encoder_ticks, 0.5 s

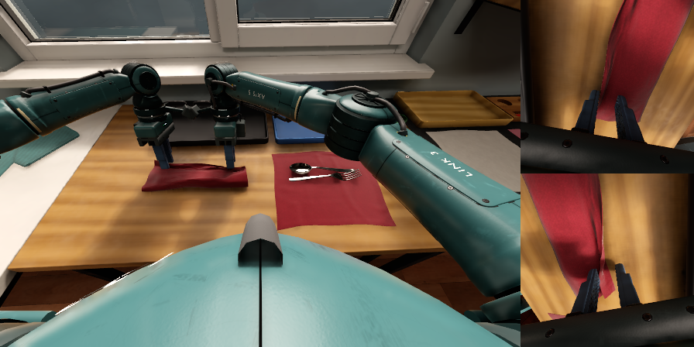R joints 81 -11 -86 44 -85 98 -36, 472 83 26, -30 -1 -95, 95 3 -30, 24. L joints 81 44 -86 82 95 -100 -49, 468 262 28, -30 0 -95, -95 -3 30, 24. Torso joints 310. Base. Head 0 52. Camera 105 0 431, 62 0 -78, 0 -100 0
2973,1924,1065,2554,1076,3161,1643,24,2964,2551,1069,2984,3125,906,1487,24,310,0,0,2048,2048,2634

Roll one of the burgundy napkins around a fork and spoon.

2990,1935,1045,2583,1026,3103,1654,24,2966,2559,1079,3000,3068,966,1487,24,310,0,0,2048,2048,2634
